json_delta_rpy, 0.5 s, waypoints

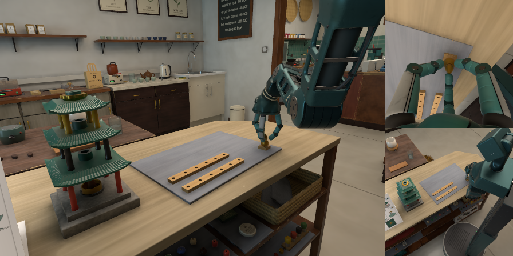R 253 -425 56, 0 0 -100, -79 61 0, 27, tips 0 -20 152, 19 11 152, -20 11 152. Base. Camera 164 429 360, 40 -87 -30, -91 -40 -4

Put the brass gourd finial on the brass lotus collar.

{"arm": {"position": {"x": -0.2, "y": 0.0, "z": -6.8}, "rotation": {"roll": -0.1, "pitch": -0.1, "yaw": 0.0}, "grip": 0.10, "thumb": {"thumb_x": 0.0, "thumb_y": 4.0, "thumb_z": 0.2}, "index": {"index_x": -6.2, "index_y": -3.2, "index_z": 0.0}, "middle": {"middle_x": 6.1, "middle_y": -3.8, "middle_z": 0.0}}, "base": {"forward": -0.2, "left": 0.0, "turn_left": 0.0}}
